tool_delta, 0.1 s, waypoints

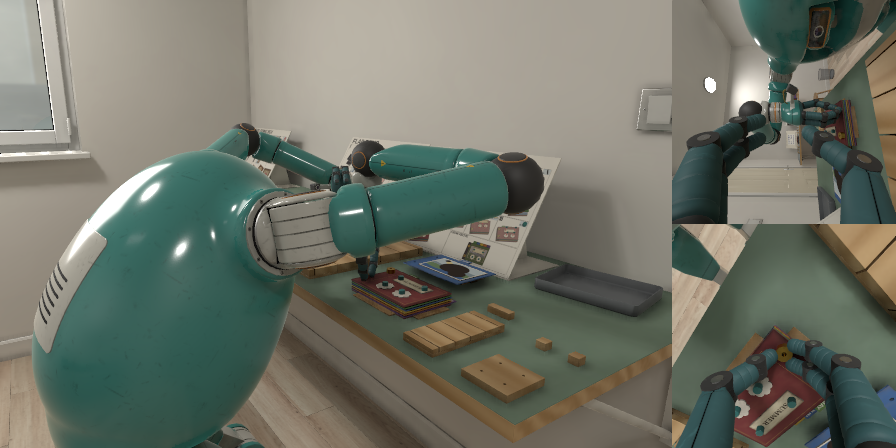R 63 335 965, -1 100 1, 26 -1 97, 9, tips 0 -15 145, 12 12 146, -12 9 146. L 17 204 1164, 1 -3 -100, 9 100 -3, 39, tips 0 29 146, 12 -28 146, -12 -28 147. Base. Camera 378, 0 24 97, 100 0 0

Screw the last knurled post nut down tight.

R500501500499501600491t500510496i500493498m500494498 L500500500500500500499t500500500i500500501m500500500 B500500500
